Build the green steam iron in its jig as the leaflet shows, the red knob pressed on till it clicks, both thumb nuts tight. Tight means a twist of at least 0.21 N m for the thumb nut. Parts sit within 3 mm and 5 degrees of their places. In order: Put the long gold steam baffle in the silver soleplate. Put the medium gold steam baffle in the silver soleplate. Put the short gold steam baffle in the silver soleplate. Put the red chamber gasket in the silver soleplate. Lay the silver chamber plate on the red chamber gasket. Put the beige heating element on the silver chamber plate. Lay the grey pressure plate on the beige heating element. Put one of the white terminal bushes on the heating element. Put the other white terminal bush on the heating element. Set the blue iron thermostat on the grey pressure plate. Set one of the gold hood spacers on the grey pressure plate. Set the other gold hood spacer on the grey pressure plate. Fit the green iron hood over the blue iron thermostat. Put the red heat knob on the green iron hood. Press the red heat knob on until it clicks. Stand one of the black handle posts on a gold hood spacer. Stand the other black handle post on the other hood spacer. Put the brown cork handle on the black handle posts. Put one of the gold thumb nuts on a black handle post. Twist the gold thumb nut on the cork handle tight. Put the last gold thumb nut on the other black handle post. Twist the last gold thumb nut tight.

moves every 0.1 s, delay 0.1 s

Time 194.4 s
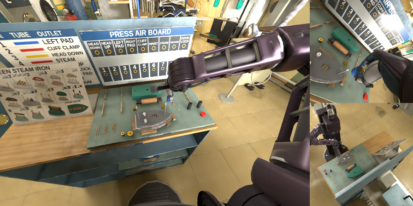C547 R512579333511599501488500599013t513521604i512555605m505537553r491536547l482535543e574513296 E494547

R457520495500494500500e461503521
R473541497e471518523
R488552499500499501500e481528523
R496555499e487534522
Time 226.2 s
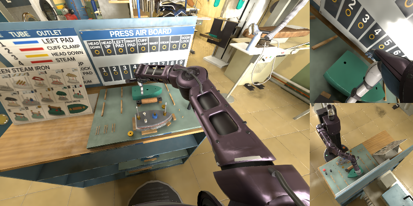C547 R478611386500600503483497598080t513471592i517607592m503608593r490608590l475603572e529551315 E494547

hold
hold
hold
hold
hold
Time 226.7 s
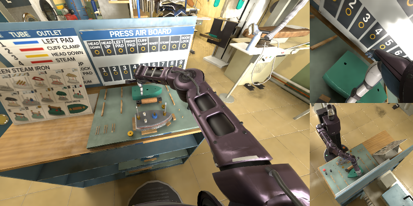C547 R478611387500600504483496598080t513471592i517607592m503608593r490608590l475603572e529551315 E494547

hold
R500507499
R501514499
R500518499
R500515499
R499510498
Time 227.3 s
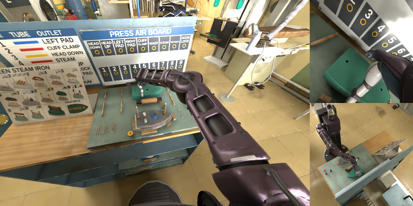C547 R478616387500600504483496598080t513471592i517607592m503608593r490608590l475603572e528555315 E494547

hold
hold
hold
Rt500504503i500495504m500495504r500495504l501496505
hold
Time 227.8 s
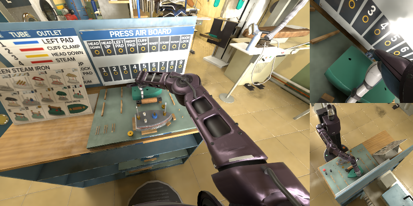C547 R478618387500600504483496598080t513471592i517607592m503607594r490608590l475603572e528556315 E494547

Rt500500499i500495504m500495504r500495504l501496505
Ri500494504m500495504r500494504l501496504
Rt500499499i500494504m500495504r500494504l501495504
Ri500494504m500494504r500494504l500495504
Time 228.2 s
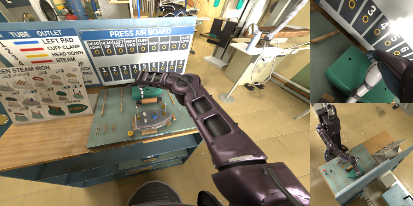C547 R478618387500600504483496598080t513471591i517600598m503600599r490600596l476597579e528556315 E494547

Ri501500500m500494503r500495503l500496503
Rm500493503r500494503l500495504
Rt500506504i500492503m500497500r500498501l500496503
Rt500519510i499483506m500493501r500496501
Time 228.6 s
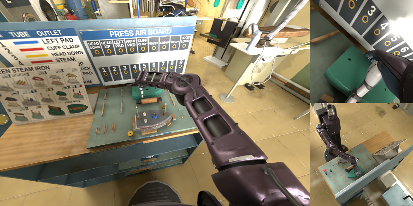C547 R478618387500600504483496598080t513471591i518599598m503596603r490596599l477591584e528556315 E494547

Rt501533514i499477507m500488502r500494502
Rt501536512i499476506m500486502r500493502
Rt501535509i499470507m500481503r500492502l500497502
Rt500536508m500480503
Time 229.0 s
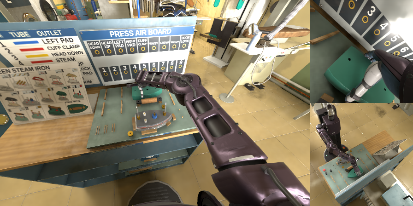C547 R478618387500600504482496598080t513479598i518596600m503596602r489595599l476589585e528555315 E494547

hold
Rt499535508i500470507r501493502
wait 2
Rt498533508
hold
R500500498
R500496498
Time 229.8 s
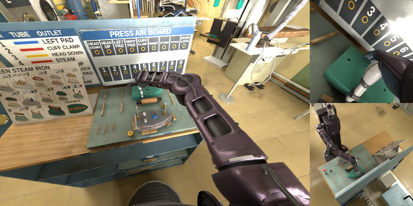C547 R478617387499600504482496598080t513479598i518596601m503595603r490595599l476586587e528555315 E494547

R499491499t498532508r501492503
R499486499
R499487498t497532508m501482502
Rt496531508r500491503
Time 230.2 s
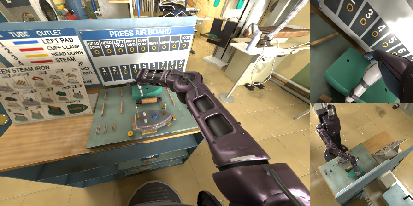C547 R478614387500600504483496598080t513478598i518595601m503594604r490594600l476586587e529553315 E494547

R500496499
hold
hold
Rt496530508r501491503
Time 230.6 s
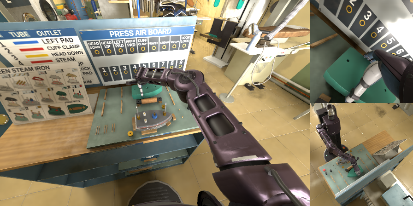C547 R478613387500600504483496598080t513477597i518594602m503593604r490593601l476586587e529552315 E494547

hold
hold
R499486497r501490503
R500477492t504540501i499475500m500485499r499496501l500492504
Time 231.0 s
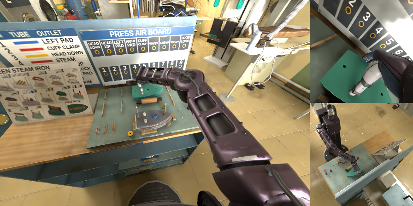C547 R478611387499600504483496598068t509497604i518577607m504580605r491584604l476586587e530551315 E494547

R502470484t505539497i499478498m500488499
R503467475500500501500t504532495i499479496m500488498l500491504
R504471467t504526488i500471491m500480497r500499500l501483502
R504476463499499501500t503517489i500470490m500477496l501474501e525469495
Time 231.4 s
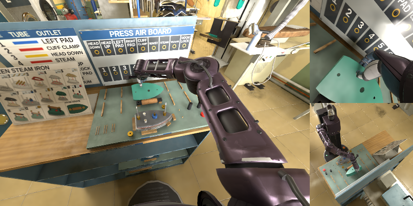C547 R479598380498600506483494598010t514539601i517560605m504563604r489582604l477572592e538539315 E494547

R502487473t502508494i500475493m500481498r500500499l500477499
R497506507500500499500t500497501i499485496m500490499r500501499
R496511518500501499500t500499502i499488498m500495501l500492500
Rt501503499i499488497m500495500r500499500l500494500
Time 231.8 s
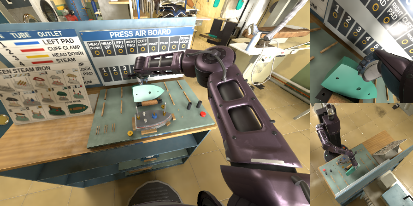C547 R479596379498600507483493598000t513540598i517545603m504544601r489583603l476548592e538537315 E494547

Rt501500500i500491497m500498501r500499500
Rt500495502i500495498m500501502
R499506499t500490504i500498500m500503503r500501499
R496507505500500500500t499487504i499500500m500504503
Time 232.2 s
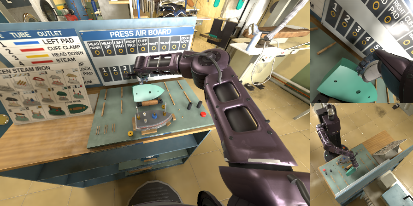C547 R480596379498600506484493598000t514538599i518544604m504543602r490582603l476544592e538537315 E494547

R493509511501500500500
R492510514t499488504r500499500
R493512514502500500500t499493503i500496499m500497500
R494512513503500500500t499495503i500495499
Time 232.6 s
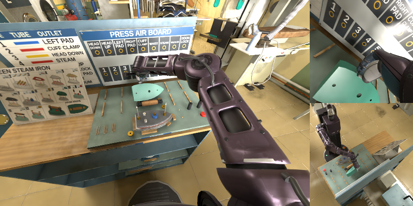C547 R477598384498600508484492598000t514536599i517544604m504545604r489582602l476544592e534541315 E494547

R494512513503500500500t499496503i500495499r500499500
R494512513503500500500t499498502i500494498m500498499r500499500
R493512512504500500500t499500501i500493498m500498500r500498500
R494512511505500500500t500502500i499492498m500497500
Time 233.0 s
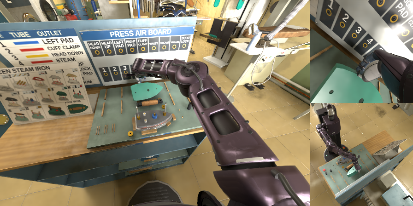C547 R475601390497599512484488598000t514536601i518543605m504542604r490581602l476544592e528547315 E494547

R495512510505500501500t500503499i499492497m500497499r500498500
R497508506t500505498i499490496m500496498r500498500
R499505502t499498501i499494498m500499500
Rt498492504i499500501m500502502r500497500
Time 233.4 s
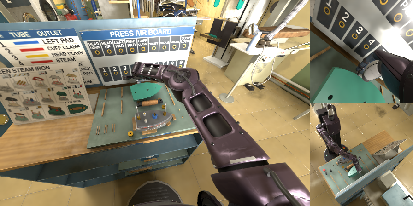C547 R474604393496599516484484597000t514536601i519542605m504540604r490578602l476544592e525551314 E494547

Rt498494503r500495500
R500499499t499496502i500499500r500495500
Rt499498502r500495500
Rr500495500
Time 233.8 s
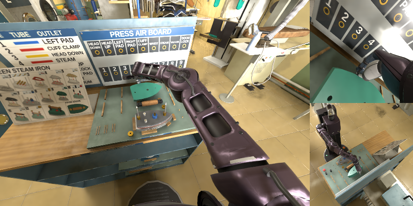C547 R474604393496599516484484597000t513534603i518544606m504542605r490573602l476544592e524551314 E494547

Rt499500501r500495500
Rt499501500r500494500
R499501499t500508497i499493497m500497498r500484500
R498504502502500500500t500504499i499495498m500498499r500475500
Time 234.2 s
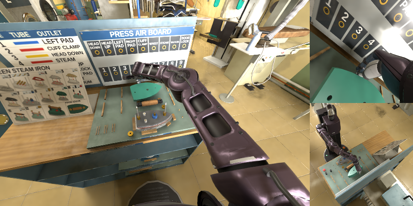C547 R474604393496599516484484597000t513536604i518543606m504542605r490563602l476544592e524551314 E494547

R496508505504500501500t500502499m500499499r500479500
R494512507505500501500
R494514508506500501500e491525496
R495515507506500501500t500501499i500496499e491527496
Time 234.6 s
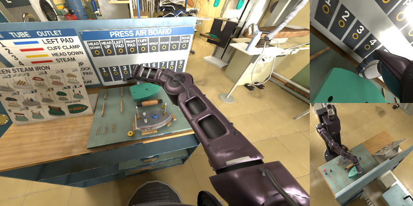C547 R472608396495598522484478596000t512535604i517543606m504542605r490542602l476544592e521556313 E494547

R497514507506500501500e490525496
R496506507
R496498506503500500500
R499487500500500500500t501503500
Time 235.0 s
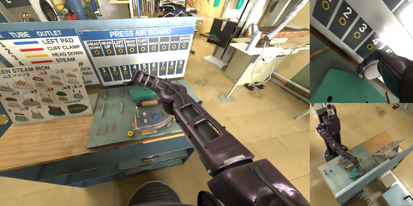C547 R470611400494596527484473595000t512535603i518542606m504541605r490542602l476544592e516563311 E494547

R504481493498499500500e522489509
R514482485492496498500e538488511
R520488477487493496500e542490509
R522493474485492496500
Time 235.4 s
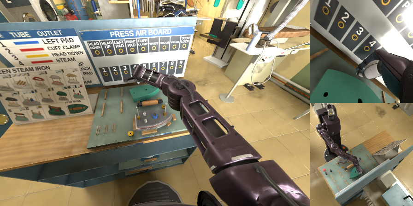C547 R474606395496598518479482596000t513535604i518542606m504541605r490542602l477544592e527559315 E494547

R519497474486492496500
R512499482490495497500
R505499491t500502499
hold
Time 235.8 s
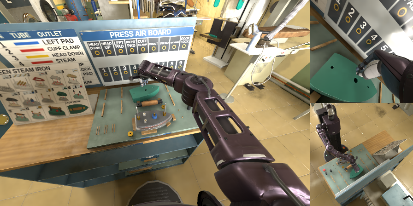C547 R480605388499600505472495596000t512535604i518542606m504541605r490542602l477544592e536557316 E494547

hold
hold
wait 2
R497504496498497500500t500498500i500502500m499504501r499505501l499504501
R495508493496494499500t499478503i502524503m499527504r498527503l494521502
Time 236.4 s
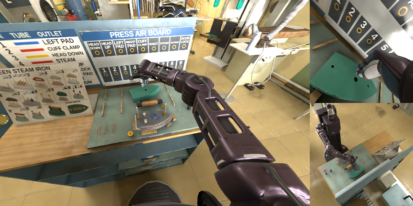C547 R480605388499600504472496596000t512534604i518542606m504541605r490542602l476544592e536557316 E494547

R494511491495493498500t500451497i503549497m499553496r499553495l495545492
R494511491495493498500t499447490i500558488m501555488r499554488l499548483
R494511491495494498500t501461486i498539487r502535487l504533482
R495510492495494498500i498519490m501515492
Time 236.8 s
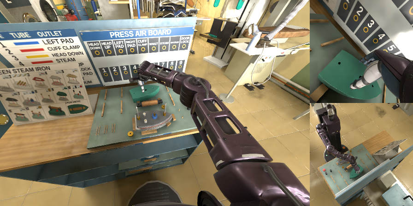C547 R478610385501600497463503593080t512485601i519592603m503597600r488598597l472593582e533559316 E494547

R496506494i499508493m500505497r502505496l502506494
Ri500507494m500502499
Rr500501499
Ri500502498
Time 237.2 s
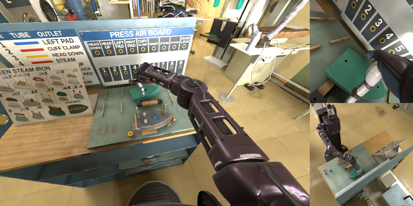C547 R477612383503600494459507591080t513473593i518605595m504606595r490606591l475602574e532560315 E494547

hold
hold
R500508500
R500516500
R499519500
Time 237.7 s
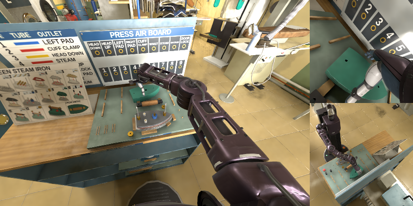C547 R477615383503600494459507591080t513473593i518606594m504606595r490606591l475602573e531562315 E494547

R499515499
R499509499
hold
hold
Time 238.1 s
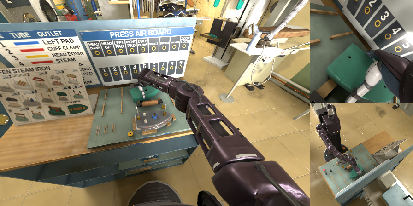C547 R477619383502600494459507591080t513473593i518606594m504606595r490606591l475602573e530564315 E494547

hold
Rt491505504
Rt492513508
Rt491517508
Rt491516505
Rt491517503
